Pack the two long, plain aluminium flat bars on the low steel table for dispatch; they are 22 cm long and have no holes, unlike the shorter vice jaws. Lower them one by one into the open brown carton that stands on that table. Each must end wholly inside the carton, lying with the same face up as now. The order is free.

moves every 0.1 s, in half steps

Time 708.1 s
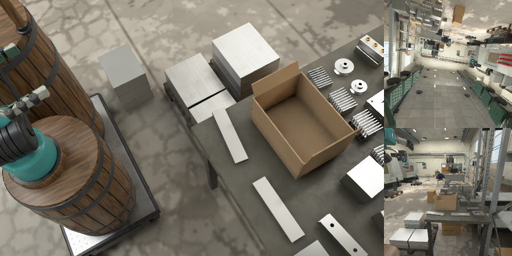C563 R412633343578507562438497578116

R500498502500500500460
R510512510498500500460
R529532522496498501460
R546550533490496502500
R556564541483494506500
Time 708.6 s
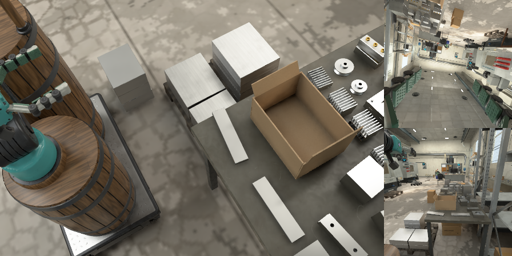C563 R420642349576511564436500577104

R558568545475490507464
R556566543469488509500
R555564540465488509500
R555564538465488509500
R555564538465486509500
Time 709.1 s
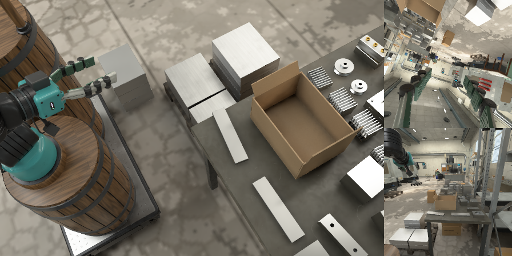C563 R434659359567533566427514567074

R553566538465486509500
R553566538465488509500
R552566536465488509500
R554566534465486509500
R554566534465486509500
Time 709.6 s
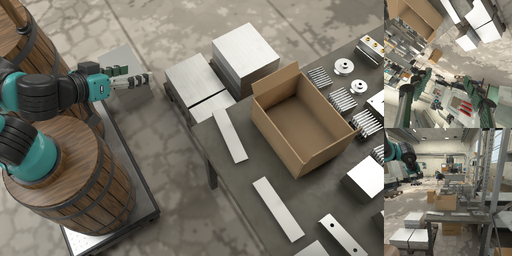C563 R451679370553561558417527548074

R554566534467486509500
R552566532467486507500
R551568530465486507500
R551568530465488509500
R551568528467488509500
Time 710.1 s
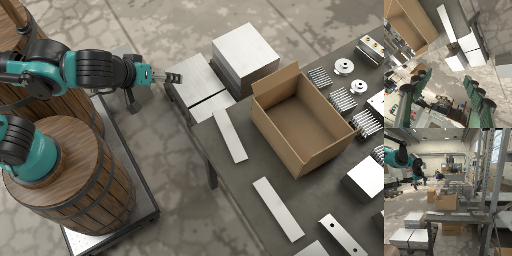C563 R466699379541582541409532527074

R550568526467486509500
R548570525467486509500
R548570525467486509500
R547572521467486509500
R547572519467486509500
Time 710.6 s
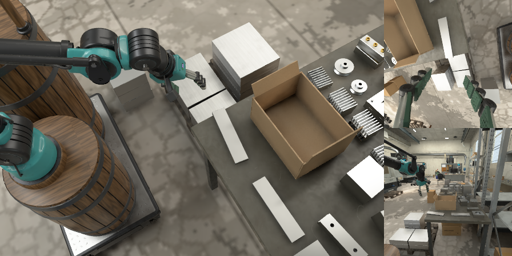C563 R478718384530593521405529507074

R546572517467486507500
R544574515467486507500
R543576511467486509500
R543576509467486509500
R540576506467488509500
